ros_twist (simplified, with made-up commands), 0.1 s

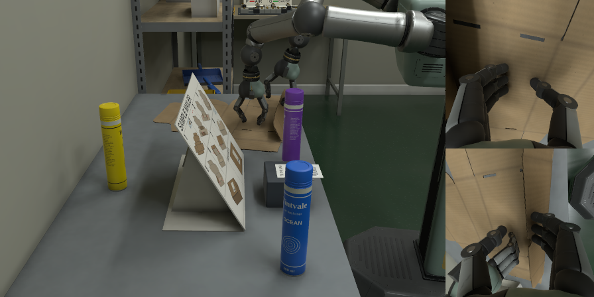R 532 -34 78, 29 -2 -96, -96 3 -29, 42, tips 0 -32 145, 23 27 146, 0 28 146, -23 28 146. L 614 53 19, -2 -1 -100, 100 9 -3, 37, tips 0 27 143, 23 -27 146, 0 -28 146, -23 -27 146. Base. Camera 378 1672 624, 19 -89 -40, -98 -21 -1

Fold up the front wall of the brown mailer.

right_twist: {linear: {x: -0.228, y: -0.097, z: 0.031}, angular: {x: 0.00, y: -0.38, z: -0.04}}
right_gripper: {position: 0.041}
right_thumb: {thumb_x: 0.000, thumb_y: 0.000, thumb_z: 0.000}
right_index: {index_x: 0.000, index_y: 0.000, index_z: 0.000}
right_middle: {middle_x: 0.000, middle_y: 0.000, middle_z: 0.000}
right_ring: {ring_x: 0.000, ring_y: 0.000, ring_z: 0.000}
left_twist: {linear: {x: -0.004, y: 0.001, z: 0.003}, angular: {x: 0.00, y: 0.00, z: 0.00}}
left_gripper: {position: 0.043}
left_thumb: {thumb_x: 0.000, thumb_y: 0.000, thumb_z: 0.000}
left_index: {index_x: 0.000, index_y: 0.000, index_z: 0.000}
left_middle: {middle_x: 0.000, middle_y: 0.000, middle_z: 0.000}
left_ring: {ring_x: 0.000, ring_y: 0.000, ring_z: 0.000}
cmd_vel: {linear: {x: 0.000, y: 0.000}, angular: {z: 0.00}}
